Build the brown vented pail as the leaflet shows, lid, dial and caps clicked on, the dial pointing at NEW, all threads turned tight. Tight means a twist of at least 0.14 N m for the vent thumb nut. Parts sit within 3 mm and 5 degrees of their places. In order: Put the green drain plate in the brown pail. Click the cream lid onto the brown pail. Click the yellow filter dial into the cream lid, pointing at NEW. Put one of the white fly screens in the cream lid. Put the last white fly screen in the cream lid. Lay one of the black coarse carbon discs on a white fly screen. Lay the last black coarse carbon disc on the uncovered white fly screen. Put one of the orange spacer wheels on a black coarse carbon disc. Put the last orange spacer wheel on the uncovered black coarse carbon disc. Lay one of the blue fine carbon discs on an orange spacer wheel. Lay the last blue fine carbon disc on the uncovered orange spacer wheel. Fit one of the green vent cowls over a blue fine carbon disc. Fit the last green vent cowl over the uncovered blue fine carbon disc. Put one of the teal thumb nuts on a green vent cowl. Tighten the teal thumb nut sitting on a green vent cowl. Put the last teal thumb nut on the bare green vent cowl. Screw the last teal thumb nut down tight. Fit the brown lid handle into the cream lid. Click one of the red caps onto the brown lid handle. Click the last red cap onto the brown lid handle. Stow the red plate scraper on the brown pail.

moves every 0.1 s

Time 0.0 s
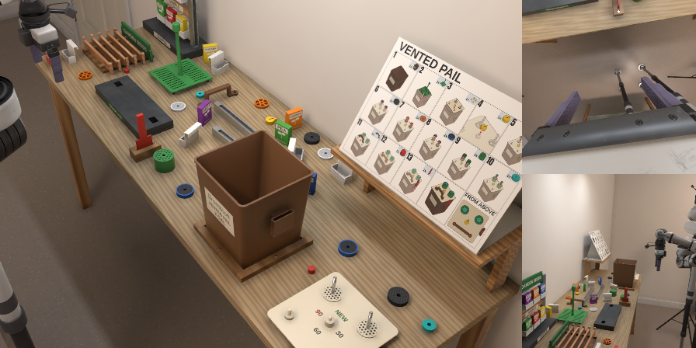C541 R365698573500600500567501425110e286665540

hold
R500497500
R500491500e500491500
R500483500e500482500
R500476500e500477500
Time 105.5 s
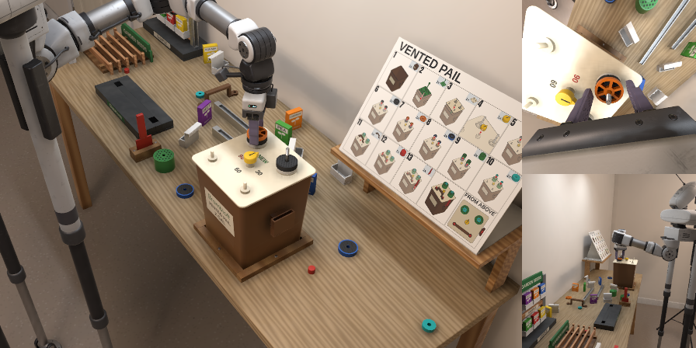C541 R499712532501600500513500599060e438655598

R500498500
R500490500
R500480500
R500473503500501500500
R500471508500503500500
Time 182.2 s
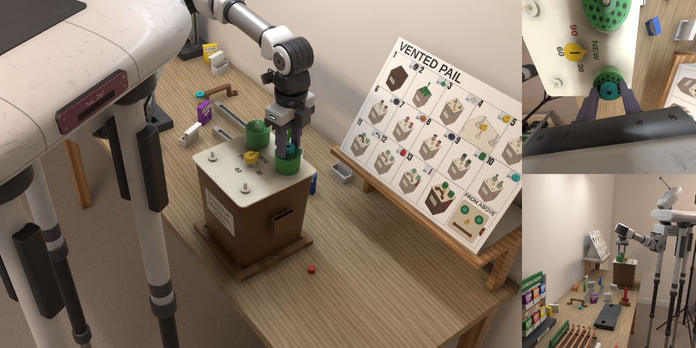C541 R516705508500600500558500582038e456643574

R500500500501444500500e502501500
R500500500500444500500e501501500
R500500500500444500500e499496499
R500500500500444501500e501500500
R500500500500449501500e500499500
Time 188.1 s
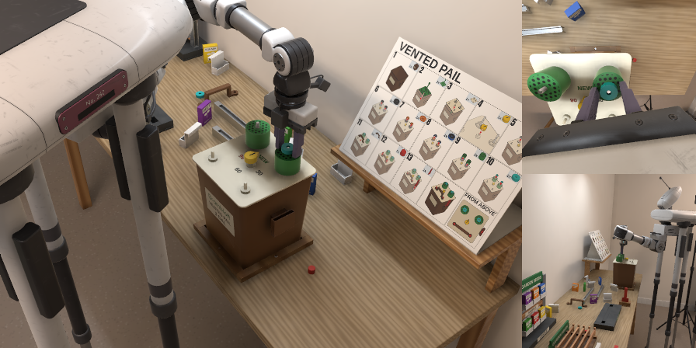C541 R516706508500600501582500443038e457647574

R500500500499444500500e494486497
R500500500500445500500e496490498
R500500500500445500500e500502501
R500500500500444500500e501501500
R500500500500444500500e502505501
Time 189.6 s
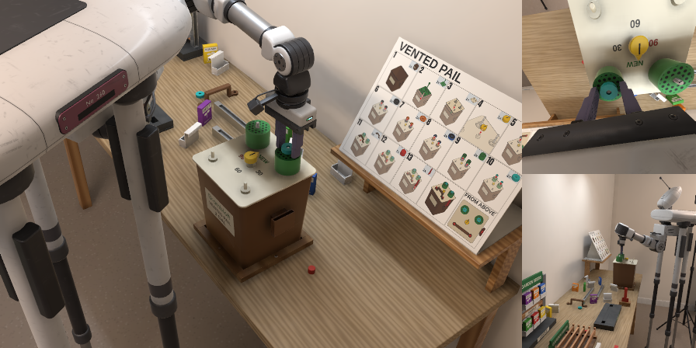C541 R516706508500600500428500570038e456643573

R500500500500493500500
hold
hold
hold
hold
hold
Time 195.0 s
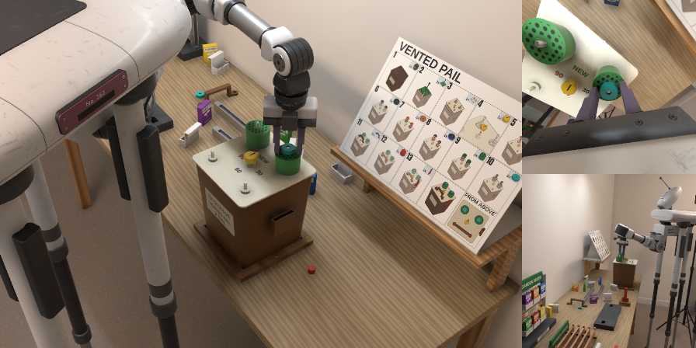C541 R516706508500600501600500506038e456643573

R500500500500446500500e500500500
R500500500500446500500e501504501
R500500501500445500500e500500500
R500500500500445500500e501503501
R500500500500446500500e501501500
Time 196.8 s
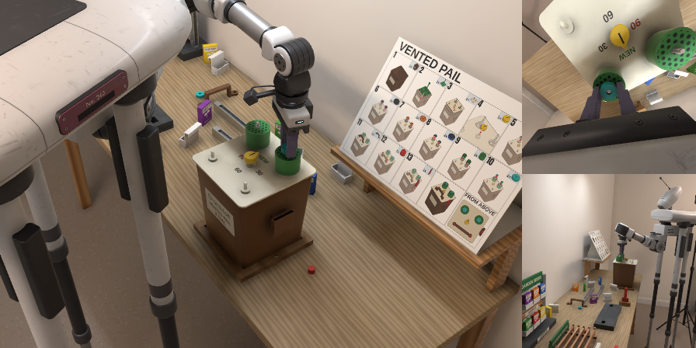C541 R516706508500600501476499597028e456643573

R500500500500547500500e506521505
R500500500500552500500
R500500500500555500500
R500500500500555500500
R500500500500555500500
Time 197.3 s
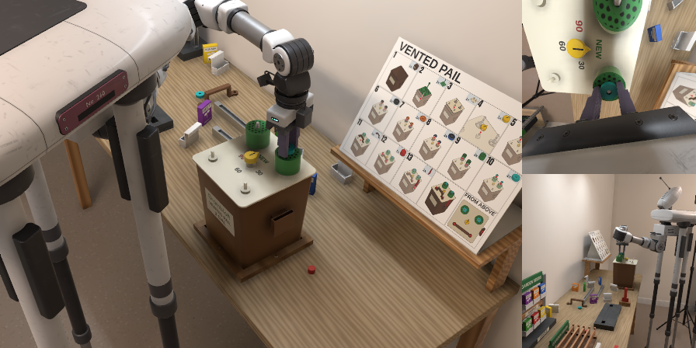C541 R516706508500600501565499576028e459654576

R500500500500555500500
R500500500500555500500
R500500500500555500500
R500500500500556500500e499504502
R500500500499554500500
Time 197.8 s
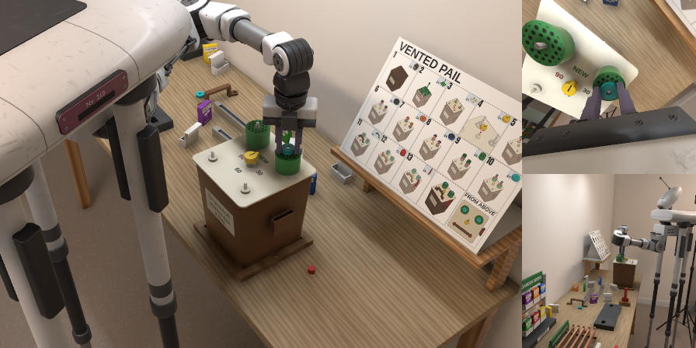C541 R516706508500600501599500483028e461661576

R500500500500546500500
R500500500500537500500e500500500
R500500500499527500500e495488500
R500500500500519500500
R500500500500515500500
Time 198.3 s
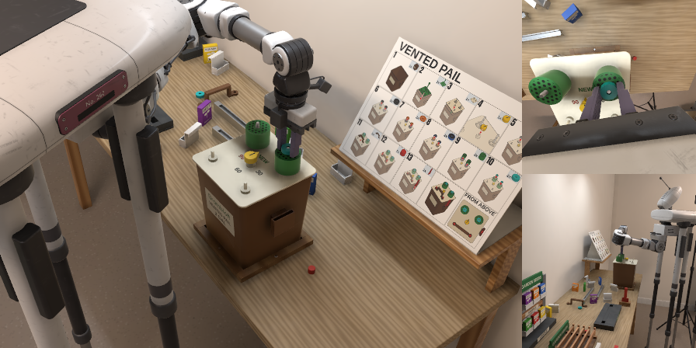C541 R516706508500600500570500428028e460660576

R501500500499515500500
R500500500500515500500
R500500500500515500500
R500500500500515500500
R501500500500515500500
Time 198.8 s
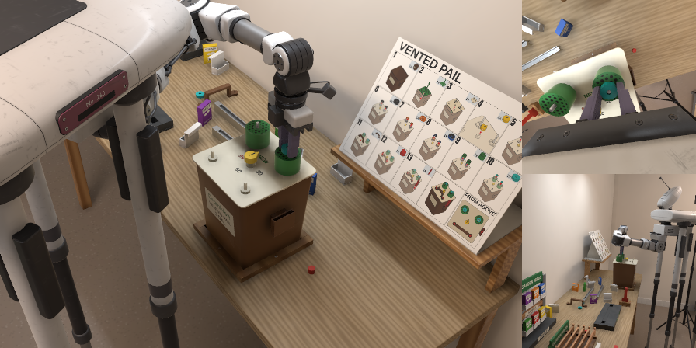C541 R516706508500600500547500412028e461662576

R501500500500515500500e500502501
R500500500500515500500e497494501
R500500500500511500500e497491500
R500500500500499500500e500500500
Re502506500
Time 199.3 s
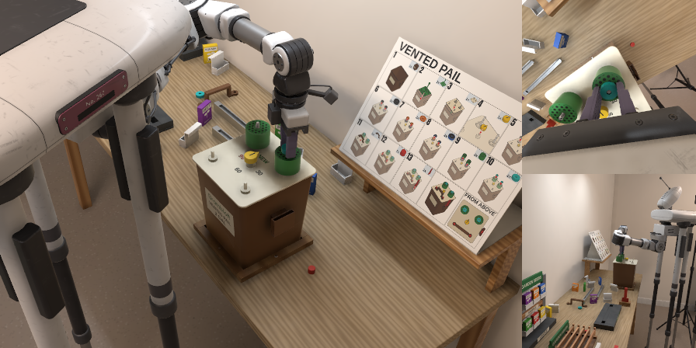C541 R516706508500600500531500405028e461661576

hold
hold
hold
R500500500500506500500
R500500500500511500500
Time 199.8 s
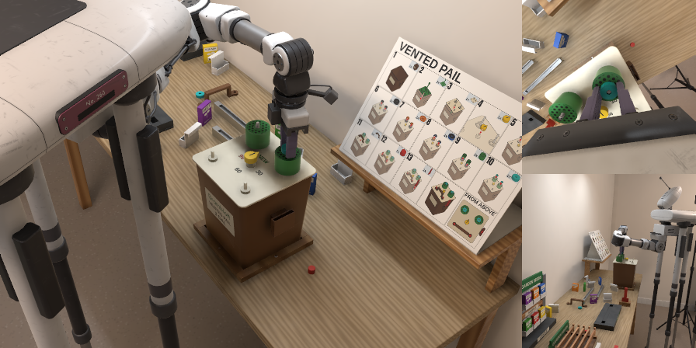C541 R516706508500600500527500404028e461662576

R500500500500509500500
hold
R500500500500502500500
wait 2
R500500500500501500511
hold
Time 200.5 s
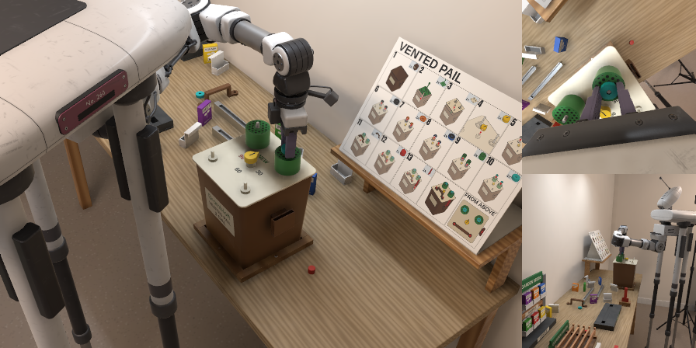C541 R516706508500600500522500402028e461663576

hold
hold
hold
hold
R500499500
R500492500e497485499
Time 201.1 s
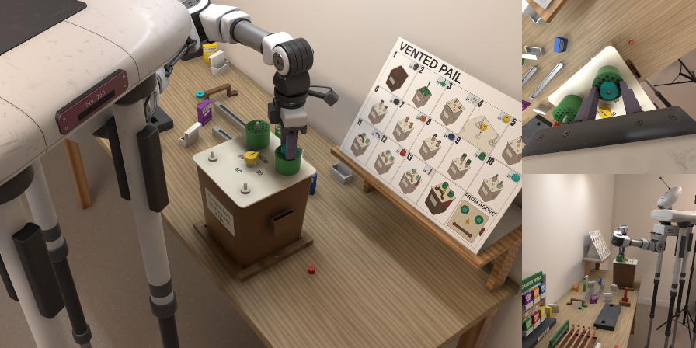C541 R516705508500600500521500402039e461663576

R500485500e494473498
R500482500e495477498
R500485500
R500492500
R500497500
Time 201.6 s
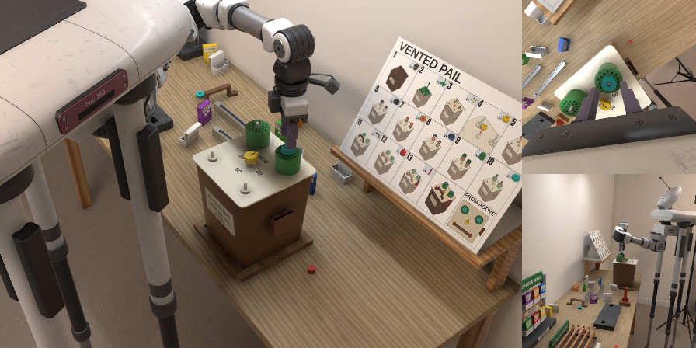C541 R516699508500600500521500402039e460654575

hold
hold
hold
B501503500
B504509500
B507516500
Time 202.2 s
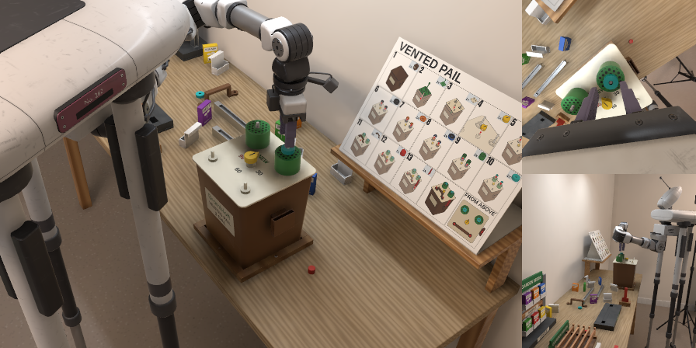C541 R515698509500600500521500402039e459654577

B509522500
B511527499
B513531499
B515535500
B516539500
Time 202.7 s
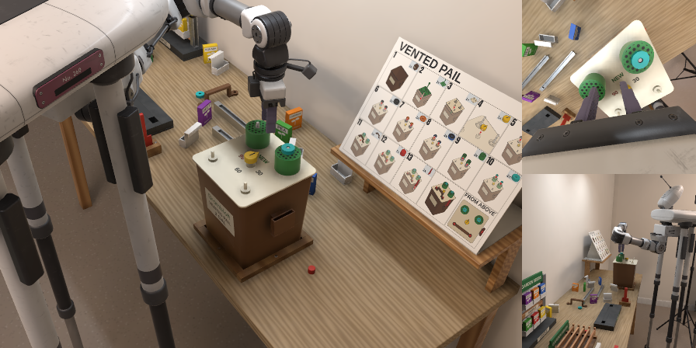C541 R504698523500600500521500402039e449654589

B517541499
B517541499
B517541499
B517540500
B516538500
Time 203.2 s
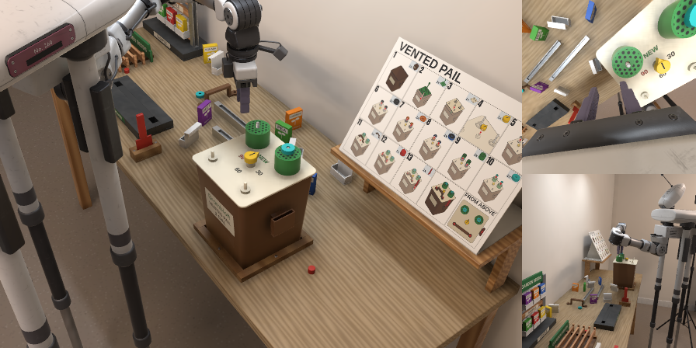C541 R489698542500600500521500402039e434654608

B514535500
B513531499
B511527499
B509521500
B506515500
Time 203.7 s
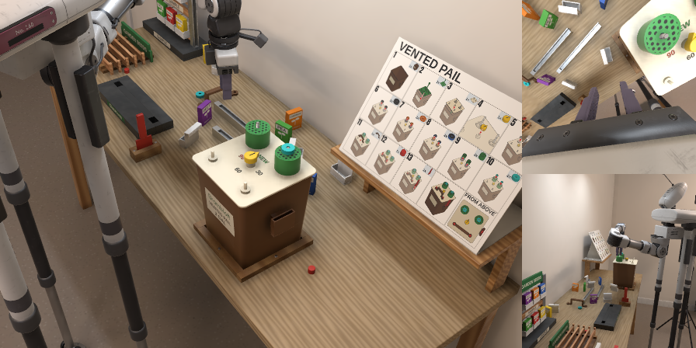C541 R479698554500600500521500402039e423654621

B504509500
hold
hold
hold
hold
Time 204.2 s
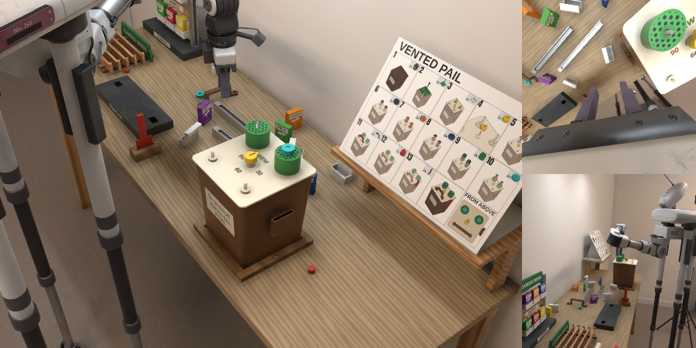C541 R478698555500600500521500402039e422654623

hold
R498504510500497500500
R495510521500493500500
R491516534500487500500
R488521545500481500500
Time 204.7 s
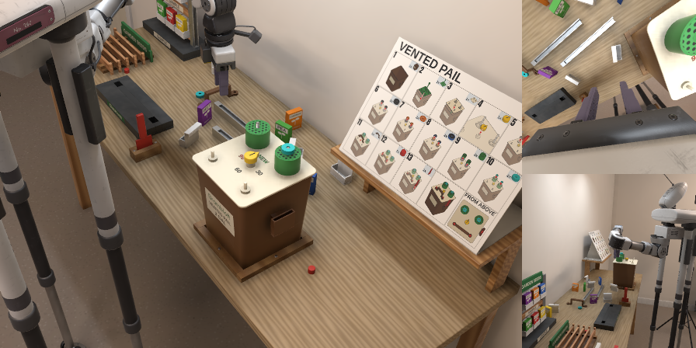C541 R475703566500600500535500406039e414657626

R487525552500476500500
R486526556500473500500
R486527557500470500500
R486527557500468500500
R486526557501466500500
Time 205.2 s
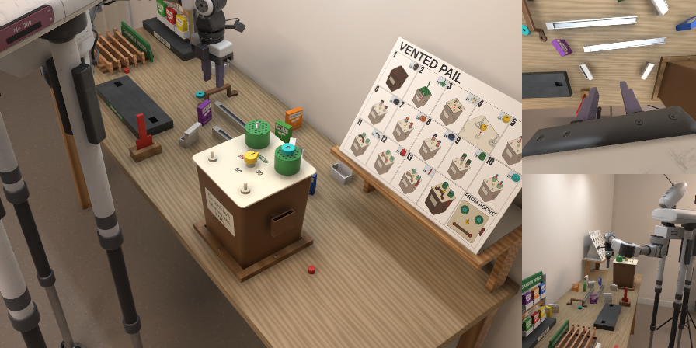C541 R467718596500600499578499438039e386666630

R487526557501465500503
R487526556500466500500
R486526555500466500500
R486526556501465501500
R486526557501466500500
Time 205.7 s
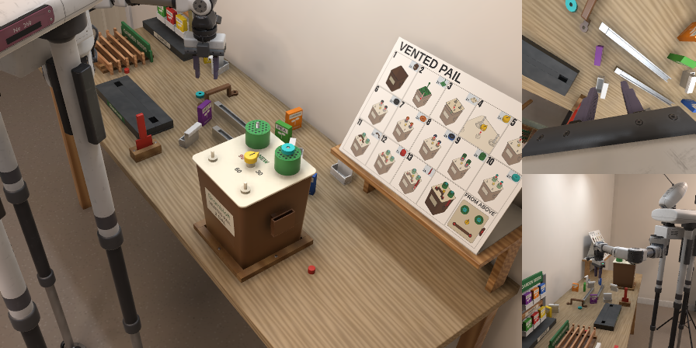C541 R459732626500600500600500499042e370672628

R486526557500467500500
R486527557500468500500e491518497
R487527557501470500500
R487527556501472500500
R488526553501476500500
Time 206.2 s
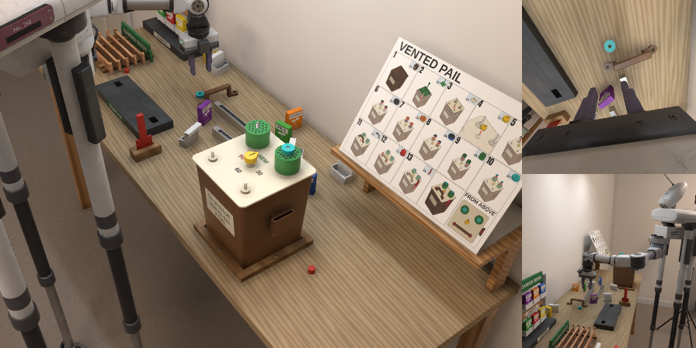C541 R450747657500600499585500553042e366680626

R489526547501480500500
R493524533501487500500
R497522519500494500500
R500517508
R501512502
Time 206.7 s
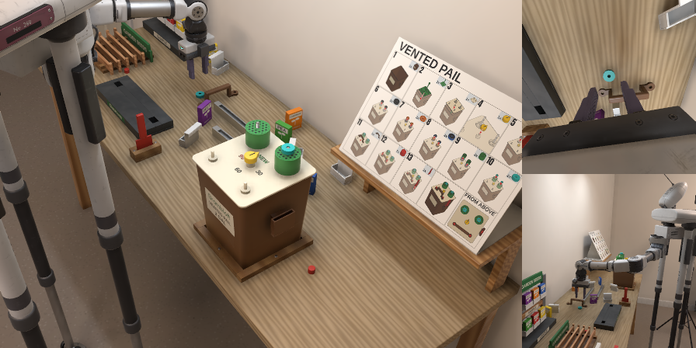C541 R447758669500600499575501566042e370686627

R501507499501500500500
hold
R500501500
R500501500
hold
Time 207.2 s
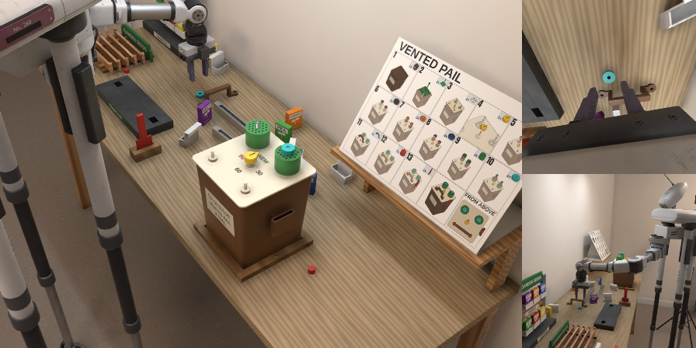C541 R447760669500600500575500566042e370687627

hold
hold
R500505500500496500500
R500511500500491500500
R500519499500488500500
R500524499500487499500
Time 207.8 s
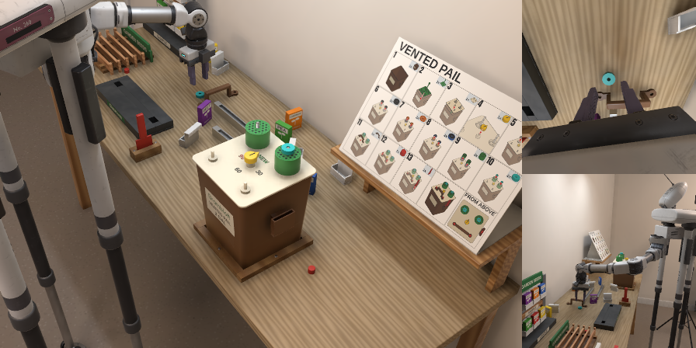C541 R447764669500600500567500574042e370689626

R500528500500491500500
R500529500
R500523500
R500515500
R500507500
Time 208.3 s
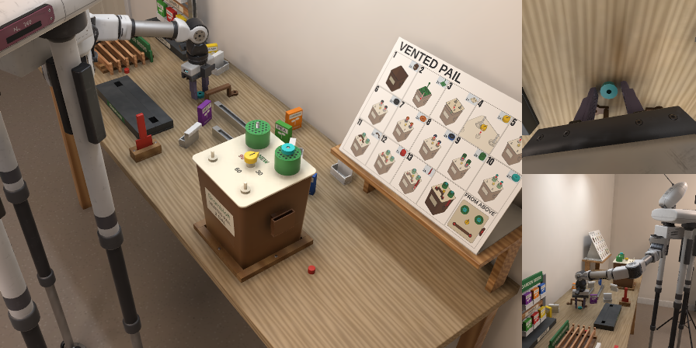C541 R447777669500600500561500579042e373696625

hold
hold
R500500500500500499460
R500500500500500499460
R500500500500500500460
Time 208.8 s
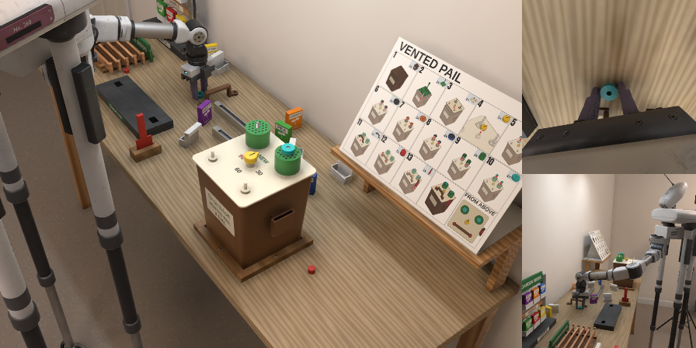C541 R447778669501600500561500579029e372696625

R500500500500500500468
hold
hold
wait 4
R500489500
R500477500
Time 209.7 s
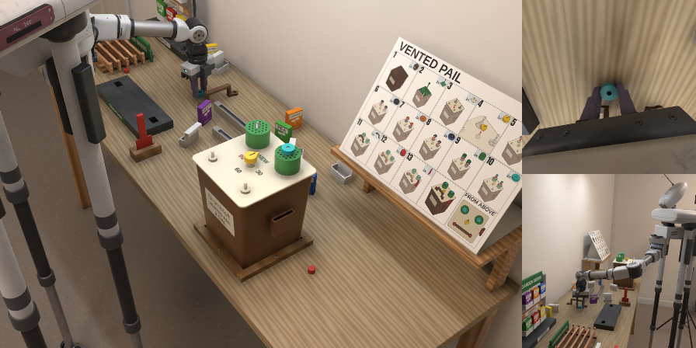C541 R447775669501600500561500579028e372695625

R500461500e494484503
R501451497e493479503
R504449489500498501500e494476503
R507453478500496501500
R513462463500493500500
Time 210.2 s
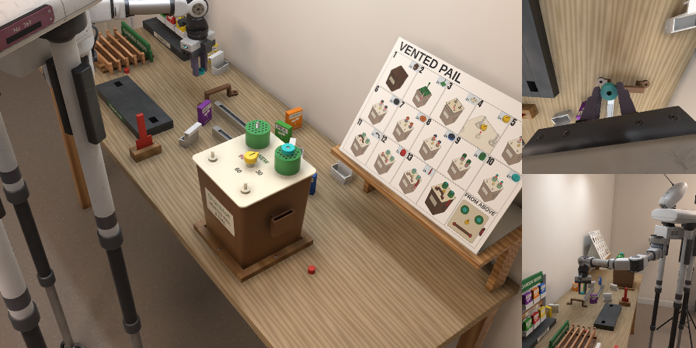C541 R449750662500600501558499582028e368684627

R517469452499490500500
R519473446499487500500
R519475444499486500500
R519475444499485500500
R520475444499484500500e516494504
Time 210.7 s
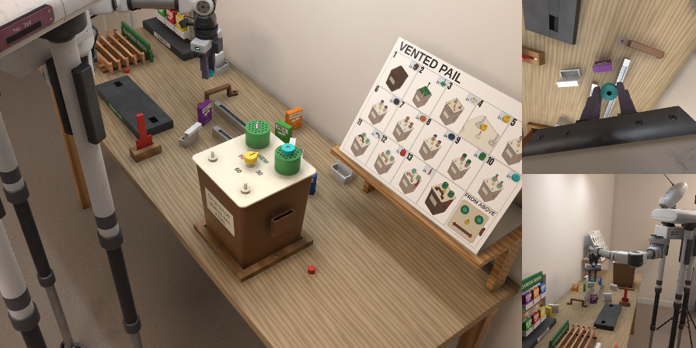C541 R460735633500600501535499594028e370677628

R520475444499484500500
R520476444499483500500
R519475445500483501500
R520474444500482501500
R520475444499482500500
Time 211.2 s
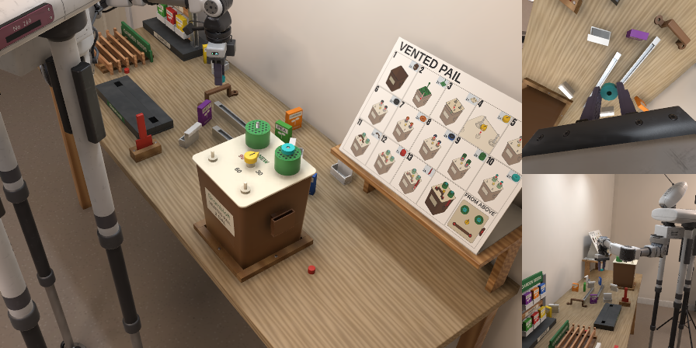C541 R471722603500600501504499600028e385671630

R519475445499482500500
R519475445499482500500
R519475445499482500500
R519475445500482500500
R519475445500483500500
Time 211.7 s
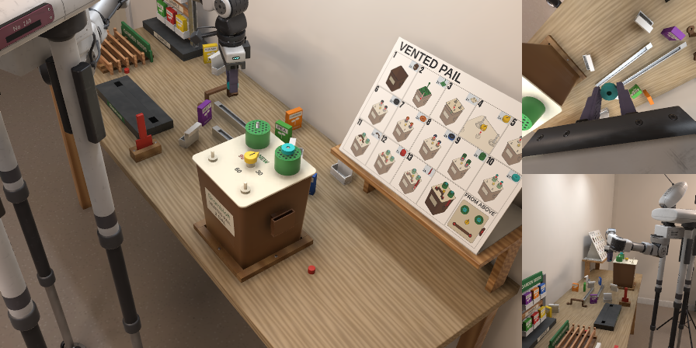C541 R482708574500600501472499596028e409660628

R520475444499484500500
R520475444499484500500
R520477444500485500500
R519479444500486500500e547480469
R518483448500488500500
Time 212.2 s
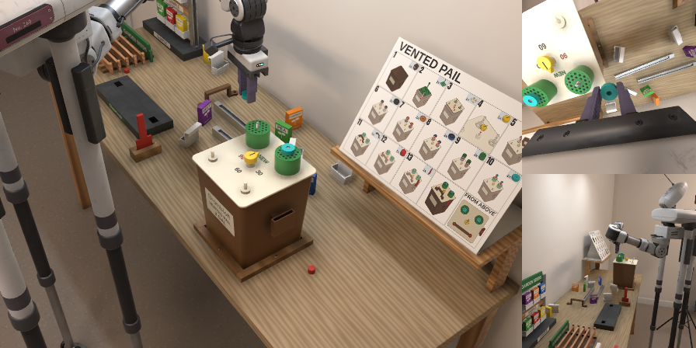C541 R493696544500600500447499584028e436647615

R516488454499490500500
R512499466499494499500
R508508479500497499500
R504512490500498500500
R501510497
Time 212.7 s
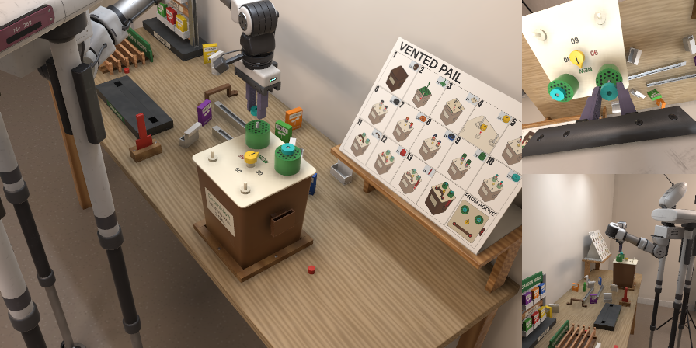C541 R499697531500600500439500579028e448644604

R499507500
R500504501
hold
R500501500
hold
hold
